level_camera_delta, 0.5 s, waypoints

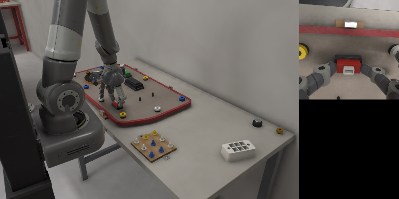R -169 594 1069, 4 99 10, -61 -6 79, 43, tips 0 -35 175, 30 95 177, 0 31 178, -30 95 176. Base. Camera 1516, -1 48 87, 100 2 0

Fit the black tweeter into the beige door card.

R545475491499500499521t500490500i500518490m500512500r500522487
